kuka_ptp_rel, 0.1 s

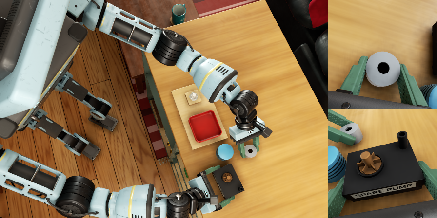R joints 87 0 -43 42 -107 41 -43, 753 36 20, 52 70 -49, 80 -60 -2, 100. L joints 93 17 -46 42 -113 55 -27, 786 183 19, 55 -42 -73, -60 -80 1, 45. Torso joints 406. Camera 564 -84 972, -12 25 -96, 87 49 2

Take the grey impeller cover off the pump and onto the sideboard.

R: GRIP(85.0)
L: GRIP(57.6)
